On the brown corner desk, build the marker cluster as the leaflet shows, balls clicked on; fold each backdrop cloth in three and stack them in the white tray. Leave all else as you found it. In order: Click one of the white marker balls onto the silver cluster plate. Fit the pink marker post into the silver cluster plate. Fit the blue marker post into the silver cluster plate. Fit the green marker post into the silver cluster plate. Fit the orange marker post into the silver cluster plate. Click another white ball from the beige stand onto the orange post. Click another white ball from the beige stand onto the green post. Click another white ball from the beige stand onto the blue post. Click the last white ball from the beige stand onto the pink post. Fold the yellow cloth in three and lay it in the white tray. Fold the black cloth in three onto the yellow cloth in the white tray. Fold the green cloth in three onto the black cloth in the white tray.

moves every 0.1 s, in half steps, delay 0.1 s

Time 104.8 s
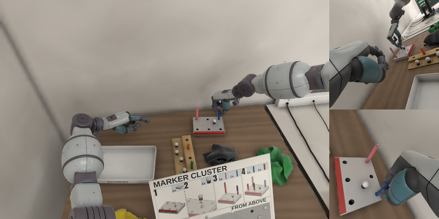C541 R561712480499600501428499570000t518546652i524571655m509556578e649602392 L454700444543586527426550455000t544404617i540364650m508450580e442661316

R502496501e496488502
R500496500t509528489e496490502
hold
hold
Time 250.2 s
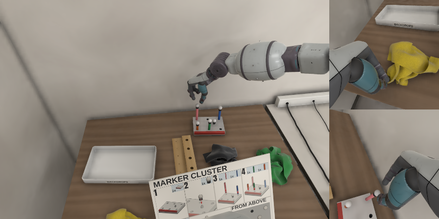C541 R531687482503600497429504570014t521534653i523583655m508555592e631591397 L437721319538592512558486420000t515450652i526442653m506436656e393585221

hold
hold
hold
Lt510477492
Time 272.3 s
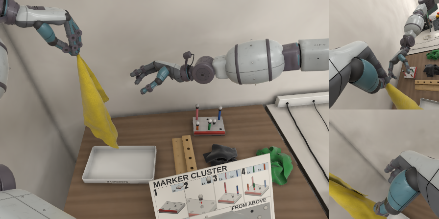C541 R470629439414535462460500592081t521512654i530628654m506599655e631585398 L429578416526596513420528448000t513448652i527445652m506435657e403598309

R480502502t500502500 L500496500501520505500
R484498504498500503500t500501500m500499500 L500494500501514503500
hold
Rt500502500 L503500499499502502500
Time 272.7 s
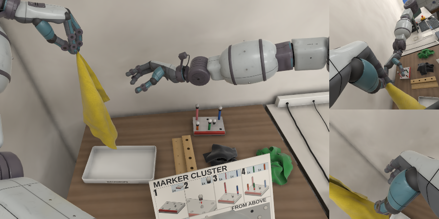C541 R466628439413532462460500592075t521516654i530628654m506596655e626584398 L429577416524596511413527459000t513448652i527445652m506435657e405595314

hold
Rt500502500
Rt500502500
hold
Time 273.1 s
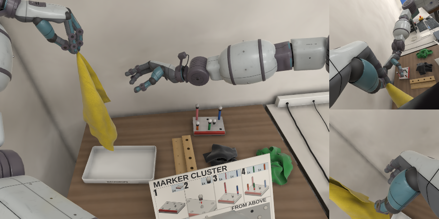C541 R465628439413531462460500592074t521518654i530628654m506596655e626584398 L429577416524597511412526461000t513448652i527445652m506435657e406595315

Rt500502500
Rt500501500i500495502m500499500
Rt500499500i500495501m500500499
Rt500501500i500492500m500501500 L500500500
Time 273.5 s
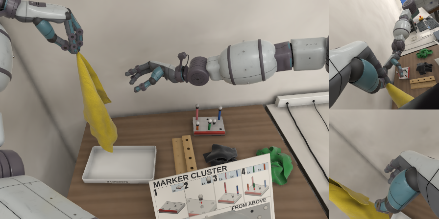C541 R465628439413531462460500592072t521520654i530628654m506596655e626585398 L429577416524597510412526461000t513448652i527445652m506435657e406595315

Ri500492499m500501500
Ri500495498
Ri500495499
Ri500493500
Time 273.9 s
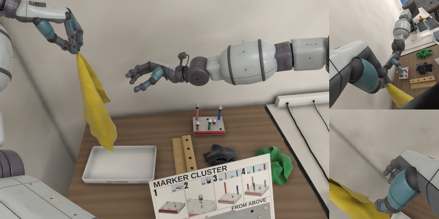C541 R465628439413531462460500592065t522520654i529616655m506596654e626585398 L429577416524597510412526461000t513448652i527445652m506435657e406595315

Ri500490500
Ri500489500
Ri500489500
Rt500499500i500499500
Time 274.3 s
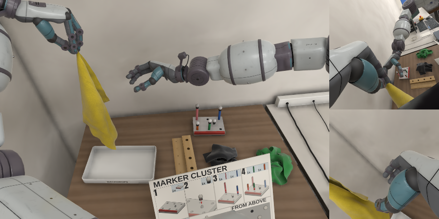C541 R465628439413531462460500592059t522521654i529605654m506596654e626585398 L429577416524597510412526461000t513448652i527445652m506435657e406595315

Rt500505499i500499500m500498500
Rt500499500i500499500m500499500
Rt500499500i500495500m500501500
Ri500495500m500501500
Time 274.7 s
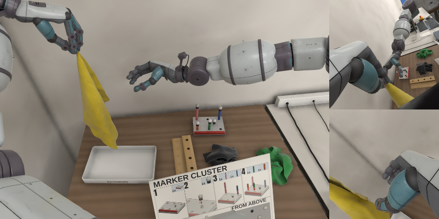C541 R465628439413531462460500592055t522523653i529601654m506595654e626585398 L429577416524597510412526461000t513448652i527445652m506435657e406595315

hold
hold
hold
hold
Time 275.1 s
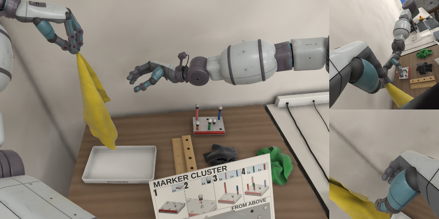C541 R465628439413531462460500592055t521521653i529596654m506596654e626585398 L429577416524597510412526461000t513448652i527445652m506435657e406595315

hold
hold
hold
hold
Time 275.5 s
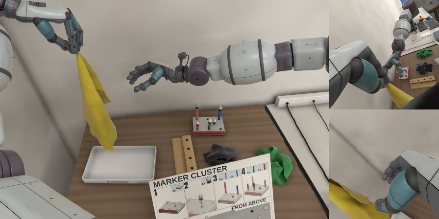C541 R465628439413531462460500592055t521521653i529596654m506596654e626585398 L429577416524597510412526461000t513448652i527445652m506435657e406595315

hold
hold
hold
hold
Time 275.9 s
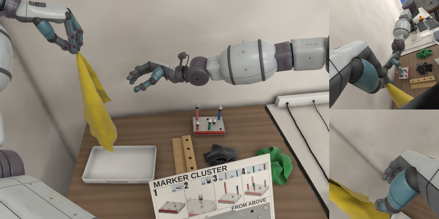C541 R465628439413531462460500592055t521521653i529596654m506596654e626585398 L429577416524597510412526461000t513448652i527445652m506435657e406595315

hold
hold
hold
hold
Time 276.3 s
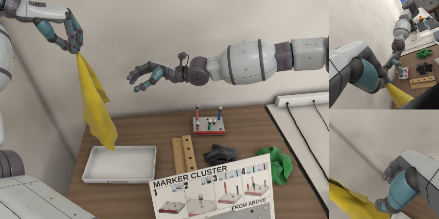C541 R465628439413531462460500592055t521520653i529596654m506596654e626585398 L429577416524597510412526461000t513448652i527445652m506435657e406595315

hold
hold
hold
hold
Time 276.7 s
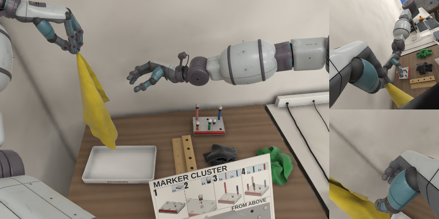C541 R465628439413531462460500592055t521520653i529596654m506596654e626585398 L429577416524597510412526461000t513448652i527445652m506435657e406595315

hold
R492502498t500501500i501498500m500499500
R485504494499500502500t500503500
R477508489498498503500t500501500i500499500m500499500
R471510490500498504500t500504500i500496500m500496500
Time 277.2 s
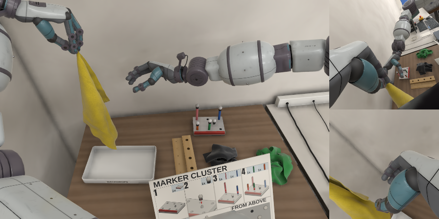C541 R463628438413530461460500592053t521521653i530595655m506595654e625587398 L429577416524597510412526461000t513448652i527445652m506435657e406595315

R466506487500498504500t500502500i500498500m500499500
R465512484497498505500t500507499i500496500m500498500
R467510485t500502500i500498500m500498500
R468508488500498504500t500504500i500495500m500495500
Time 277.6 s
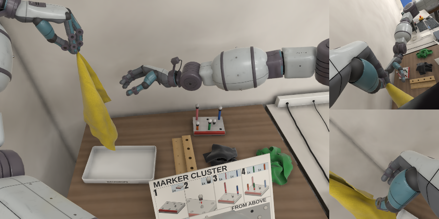C541 R458630436413528460458500591048t522524653i530592654m506593654e620592399 L429577416524597510412526461000t513448652i527445652m506435657e406595315

R468512488497498505500i500496500m500495500 L500500500
R466508487t500504500i500495500m500495500
R466508487498500503500t500501500i500499500m500499500
R467512485498500503500t500506499i500497499m500499499
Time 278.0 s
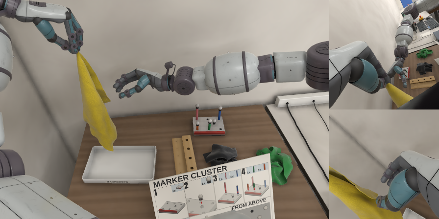C541 R450631433412524458457500590037t522529653i530586654m506587654e615596398 L429577416523597511412526461000t513448652i527445652m506435657e406595315

R466508487t500502500i500499500m500498500e480578486
R467508485t500501500i500499500m500499500e478598478
R467510485t500504499i500496500m500498500e475592476
R470508487t500501500i500499500m500498500e474566480
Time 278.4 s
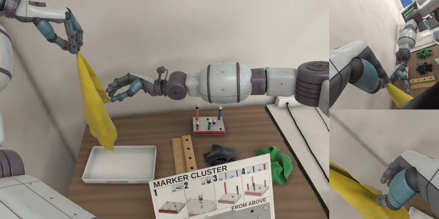C541 R444633430412523458457500590032t522532653i530585654m506586654e610612396 L429577416524597510412526461000t513448652i527445652m506435657e406595315

R474506489t500501500m500499500e477536489
R480506491t500505500i500498500m500498500e482526492
Rt500499500i500501500m500501500e490516494
R497500498t500504500i500497500m500498500
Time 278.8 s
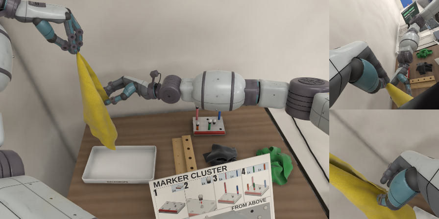C541 R438635427412523458457500590028t522535653i530583654m506584654e606621393 L429577416524597510412526461000t513448652i527445652m506435657e406595315

R500500500t499496500i500501500m500500501
hold
hold
hold
